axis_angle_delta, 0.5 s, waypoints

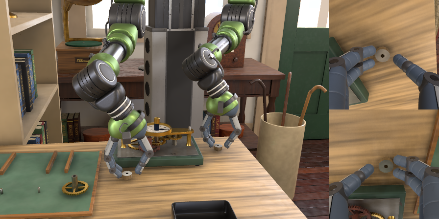R 522 -374 28, 0 0 -100, -18 -98 0, 30, tips 0 -25 145, 12 23 147, -12 21 146. L 444 -80 29, 0 0 -100, 59 80 0, 28, tips 0 23 146, 12 -21 147, -12 -22 146. Base. Camera 1266 -558 441, -89 33 -32, 34 94 2

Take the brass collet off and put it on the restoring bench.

right position: 0.1 -1.7 16.5; rotation: 0.00 -0.02 -1.00 10.7; gripper: 9.4; thumb: 0.0 -3.2 0.0; index: 0.0 3.2 0.0; middle: 0.0 3.4 0.1
left position: -0.6 -4.7 16.1; rotation: -0.02 0.02 -1.00 16.4; gripper: 1.7; thumb: 0.0 -0.6 -0.1; index: 0.0 0.4 -0.1; middle: 0.0 0.4 0.0
base: 0.0 0.0 0.0
